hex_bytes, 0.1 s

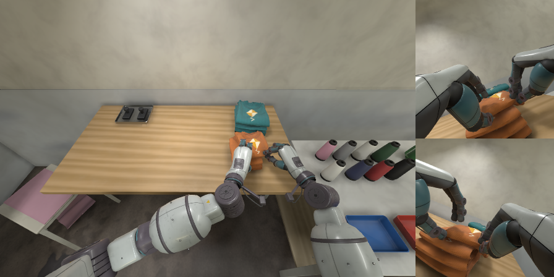R 272 587 435, -34 68 65, -6 -71 70, 0, tips 20 48 154, 30 63 155, 5 62 154. L 173 573 419, 35 67 66, -5 71 -70, 38, tips 21 -29 153, 30 -87 154, 6 -87 155. Base. Head 0 48. Camera 672, 0 74 67, 100 0 0

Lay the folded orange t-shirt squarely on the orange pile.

800800800800800800FFF8008008008008008008008008007FB7FC80D800800800B607FF7DF800800813800800820800800800800800800
